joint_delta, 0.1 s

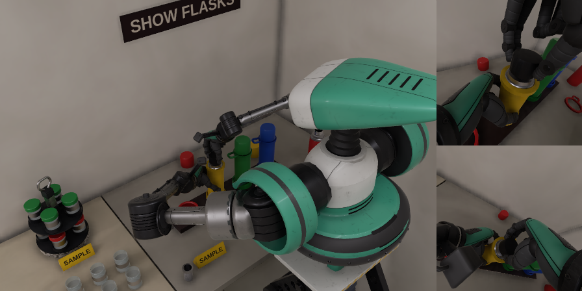R joints 88 20 -95 99 48 -85 94, 497 16 212, 1 1 -100, 98 -20 0, 32, tips 6 23 123, 25 68 125, 6 72 125, -10 43 56, -22 41 51. L joints 72 40 -104 84 136 -15 -6, 497 13 96, -26 -67 -69, -94 35 1, 52, tips 12 -13 124, 25 -79 126, 7 -81 126, -10 -43 56, -22 -42 51. Torso joints 387. Base. Camera -445 666 1116, 65 -47 -60, -60 -80 -3

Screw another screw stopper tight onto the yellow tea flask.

R500495502492505489507485t522536487i497486495m499482494r500500500l500500500 L499506497506499516504485t507466492i497521496m499521494r500500500l501501501 B500500500
